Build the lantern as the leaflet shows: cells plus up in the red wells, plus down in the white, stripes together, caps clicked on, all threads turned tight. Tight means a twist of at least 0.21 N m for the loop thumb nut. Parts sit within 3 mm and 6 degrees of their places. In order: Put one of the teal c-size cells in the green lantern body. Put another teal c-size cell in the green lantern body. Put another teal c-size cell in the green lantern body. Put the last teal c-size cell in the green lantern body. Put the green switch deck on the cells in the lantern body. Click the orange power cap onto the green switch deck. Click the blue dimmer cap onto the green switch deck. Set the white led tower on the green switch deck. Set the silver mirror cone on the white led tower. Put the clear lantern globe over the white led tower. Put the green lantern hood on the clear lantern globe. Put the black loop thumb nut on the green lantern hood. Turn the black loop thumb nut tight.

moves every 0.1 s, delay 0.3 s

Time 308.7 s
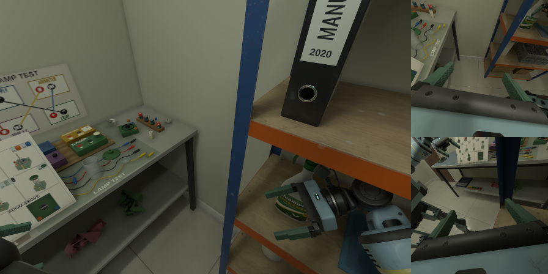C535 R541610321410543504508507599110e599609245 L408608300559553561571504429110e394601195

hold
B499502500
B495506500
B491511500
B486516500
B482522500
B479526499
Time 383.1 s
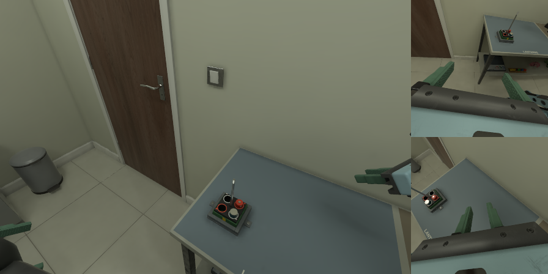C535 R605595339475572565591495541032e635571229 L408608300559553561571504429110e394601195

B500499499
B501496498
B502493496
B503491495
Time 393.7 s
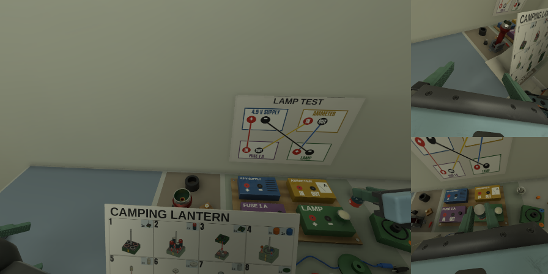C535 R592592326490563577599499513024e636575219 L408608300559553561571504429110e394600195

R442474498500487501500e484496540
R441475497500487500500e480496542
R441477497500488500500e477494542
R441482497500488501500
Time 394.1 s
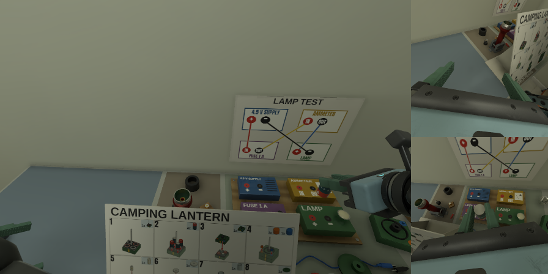C535 R566581324476563574595500531024e632575234 L408608301559553561571504429110e394601195

R440487497500487501500
R438490496500487500500
R437496496500487500500
R437499496500487500500
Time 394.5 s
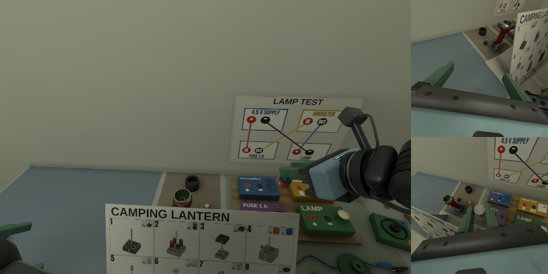C535 R540572323462563568587500549024e621573253 L408608301559553561571504429110e394601195

R439500495500487500500
R443499495501488501500
R457500497501491501500
R472500498500494500500
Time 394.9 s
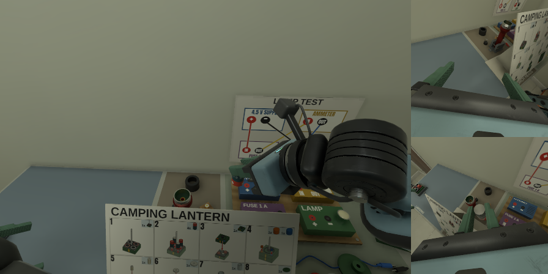C535 R513569321450564559576500565024e605572269 L408608301559553561571504429110e394601195

R487499499
R497499500
hold
hold
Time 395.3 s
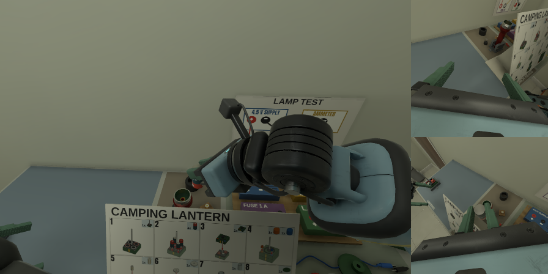C535 R493569319442563551566500575024e592572276 L408608301559553561571504429110e394601195

hold
B499502500
B498505500
B497507500
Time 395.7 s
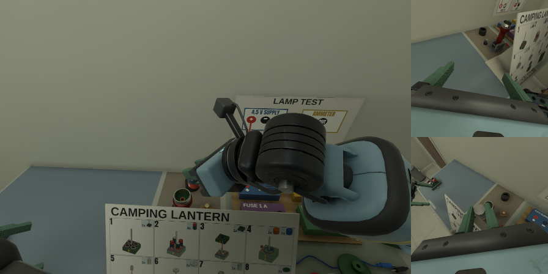C535 R492569319442563551565500576024e591571277 L408608301559553561571504429110e394601195

B496508500
B495510500
B494513500
B493515500
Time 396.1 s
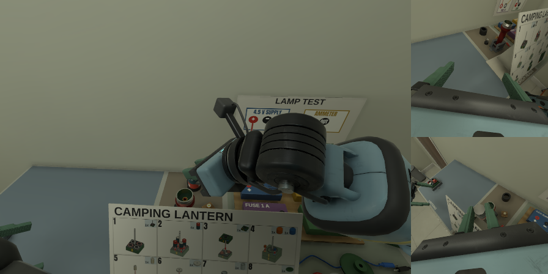C535 R493569319442563551565500576024e592571277 L408608301559553561571504429110e395601195

R498500500 B492517500
B491519500
B490521500
B489522500
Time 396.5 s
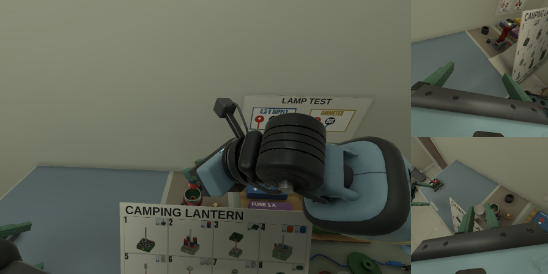C535 R493569319442563551565500576024e592571277 L408608301559553561571504429110e395601195

B489524500
B488526500
B487528499
B486529499
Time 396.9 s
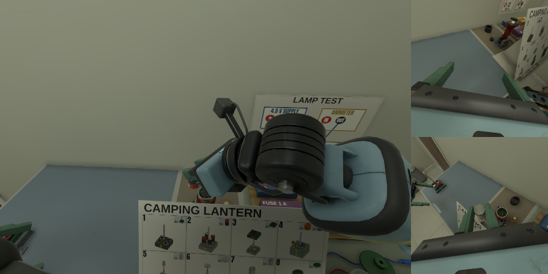C535 R492569319442563551565500576024e592571277 L408608301559553561571504429110e395601195

B485530500
B485532500
B484533500
B484534500
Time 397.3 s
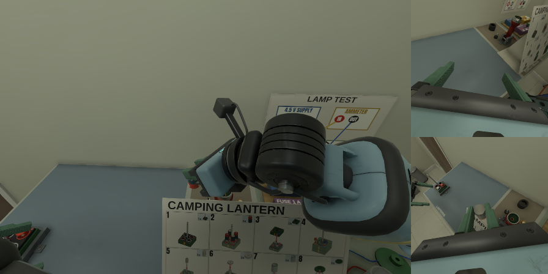C535 R492569319442563551565500576024e593571277 L408608301559553561571504429110e396601195

B483536500
B483537500
B482537500
B482538500
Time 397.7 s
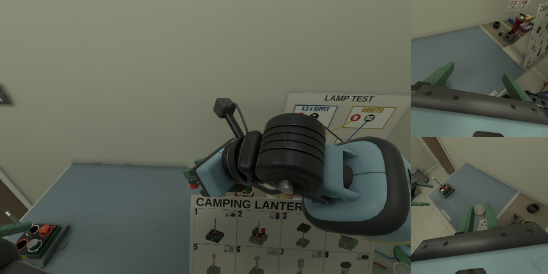C535 R492569319442563551565500576024e593571277 L408608301559553561571504429110e396601195

B482539499
B482539499
B481539500
B481539500
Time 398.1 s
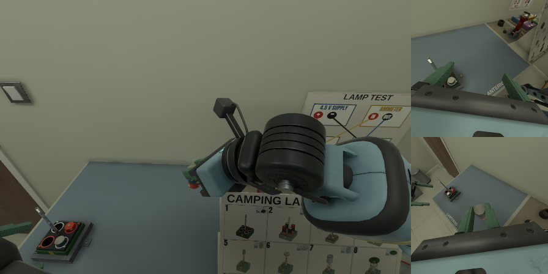C535 R492569319442563551565500576024e593571277 L408608301559553561571504429110e396601195

B481540500
B481540500
B481540500
B481540500
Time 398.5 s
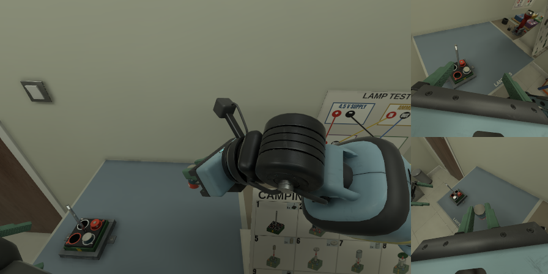C535 R492569319442563551565500576024e593571277 L408608301559553561571504429110e396601195

B481540500
B482539499
B482538499
B482537500
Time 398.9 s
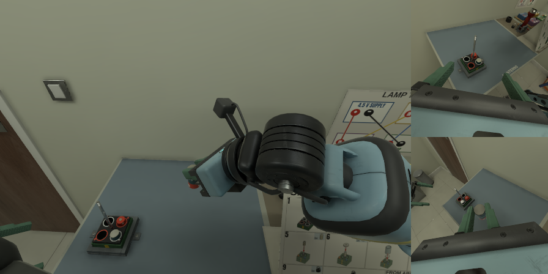C535 R492569319442563551565500576024e594571277 L408608301559553561571504429110e396601195

B482537500
B483536500
B484535500
B484534500
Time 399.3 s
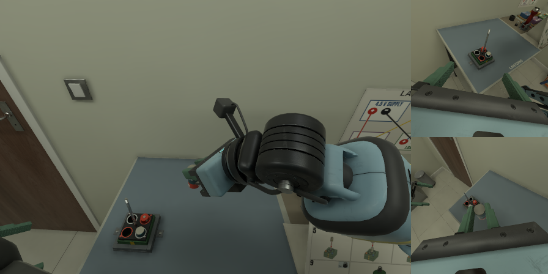C535 R492569319442563551565500576024e593571277 L408608301559553561571504429110e396601195

B484533500
B485532500
B486530500
B487528499
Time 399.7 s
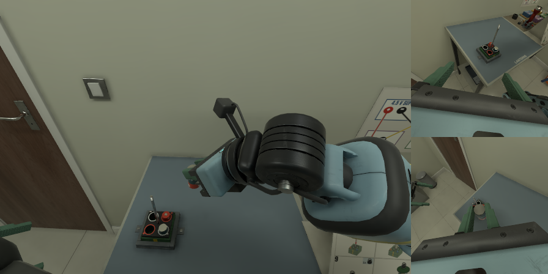C535 R492569319442563551565500576024e593571277 L408608301559553561571503429110e396601195

B487527499
B488526500
B489524500
B489522500
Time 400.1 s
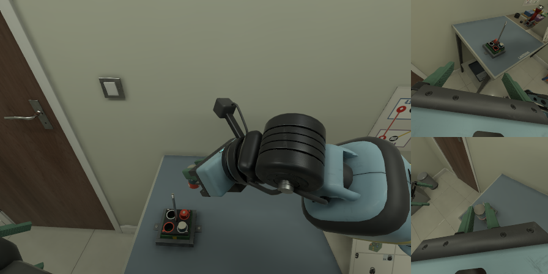C535 R492569319442563551565500576024e593571277 L408608301559553561571503429110e396601195

B490520500
B492518500
B493516500
B493514500
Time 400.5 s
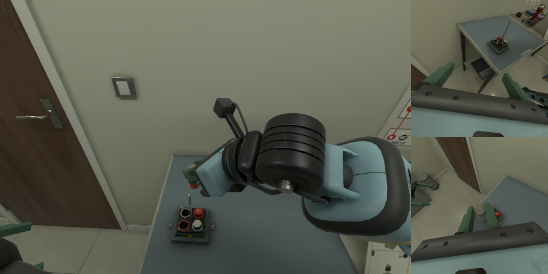C535 R492569319442563551565500576024e593571277 L408608301559553561571503429110e395601195

B494512500
B495510500
B496507500
B497505500
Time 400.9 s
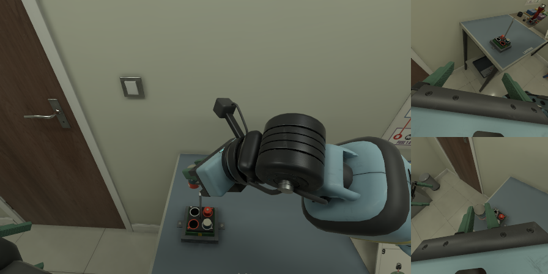C535 R492569319442563551565500576024e592571277 L408608301559553561571503429110e395601195

B499504500
hold
hold
hold
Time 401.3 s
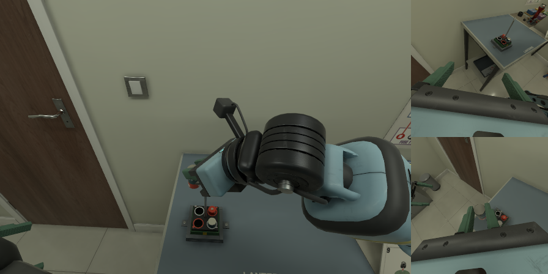C535 R492569319442563551565500576024e591571277 L408608301559553561571504429110e394601195

hold
hold
hold
R496514501
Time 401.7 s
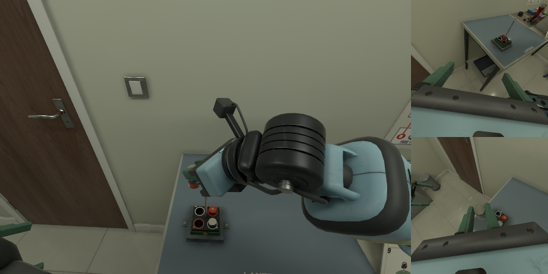C535 R492569319442563551565500576024e591571277 L408608301559553561571504429110e394601195

R491531503
R486546504500501500500
R484551505
R487543504500501500500
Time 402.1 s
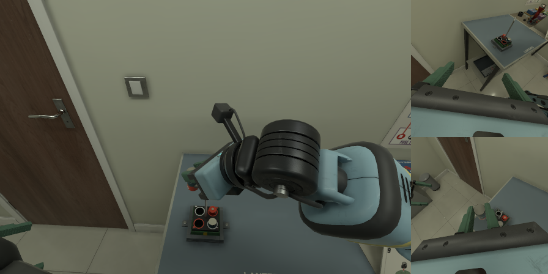C535 R491574320442563551565500576024e591573277 L408608301559553561571504429110e394601195

R491529502
R496515500
hold
hold
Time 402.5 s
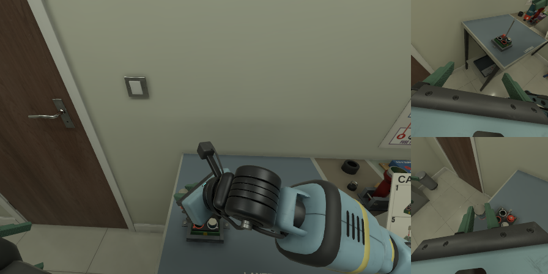C535 R485593322442563552566500575024e587584273 L408608301559553561571503429110e394601195

hold
R505501512
R510501526500501501500
R515501540
R517504547
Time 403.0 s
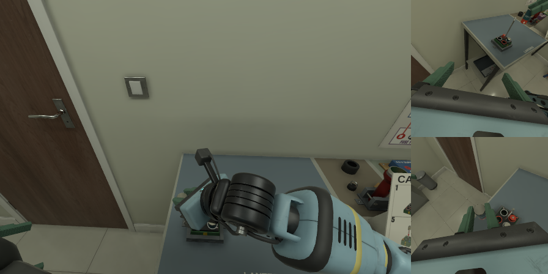C535 R485595322442563552567500575024e586587272 L408608301559553561571504429110e394601195

R515515541
R511529529
R506544514e499515493
R501553503
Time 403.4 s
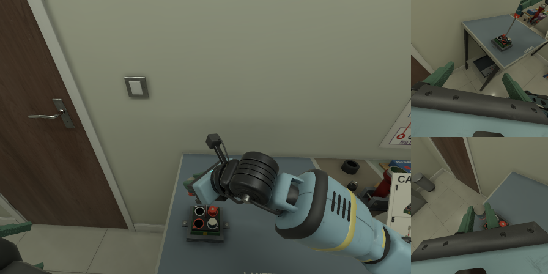C535 R490596338442563552567501574024e587584273 L408608301559553561571504429110e394601195

R500556499
R500552499
R500541499
R500526499
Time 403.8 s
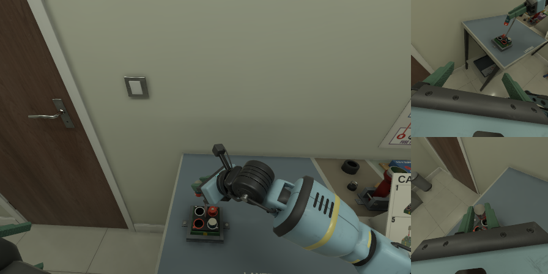C535 R493614346442563552567501574024e586590271 L408608300559553561571503429110e394601195

R500513499
hold
hold
hold
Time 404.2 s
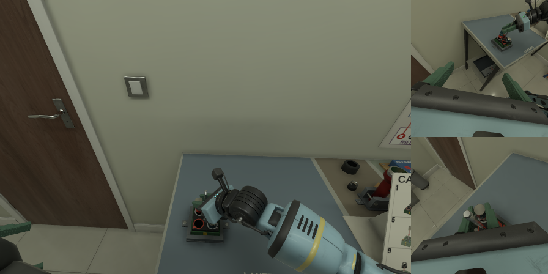C535 R493631345442563552567501574024e584597266 L408608300559553561571504429110e394601195

R500501500
R499503500
R499505500500499499500
R499505500
R500507500
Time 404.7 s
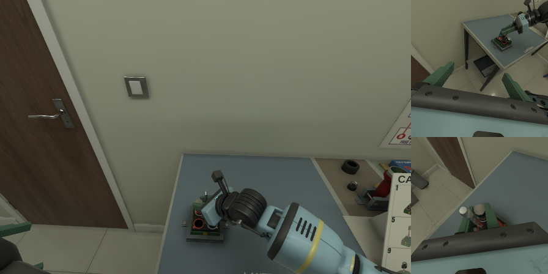C535 R493633345442563552567500574024e583598266 L408608300559553561571504429110e394601195

R500500500500500500500
hold
hold
hold
